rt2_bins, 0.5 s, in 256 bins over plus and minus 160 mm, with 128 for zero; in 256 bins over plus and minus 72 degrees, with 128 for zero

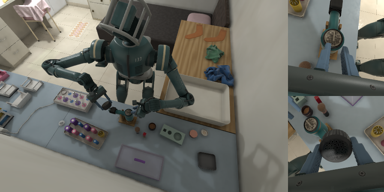R 365 -118 232, 32 52 -79, 76 -64 -12, 57. L 366 60 198, -14 -62 -78, -98 22 0, 22. Base. Camera 735 160 1005, -52 -5 -85, -12 99 1

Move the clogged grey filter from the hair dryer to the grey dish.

0 128 128 128 128 128 128 145 128 98 110 128 128 135 205 128 128 128
